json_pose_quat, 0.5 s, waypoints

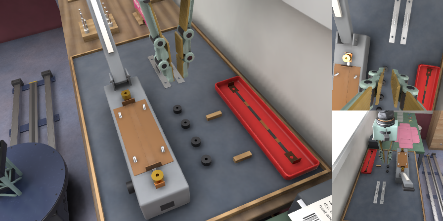R 693 -361 911, 0 -1 -100, 100 1 0, 18. Camera 562 -781 1245, 16 67 -72, 94 -34 -11
{"arm": {"position": [0.693, -0.361, 0.911], "rotation": [0.004, 0.704, 0.711, -0.005], "gripper": 0.018}}

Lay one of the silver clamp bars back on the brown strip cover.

{"arm": {"position": [0.693, -0.212, 0.900], "rotation": [-0.001, 0.704, 0.710, -0.001]}}
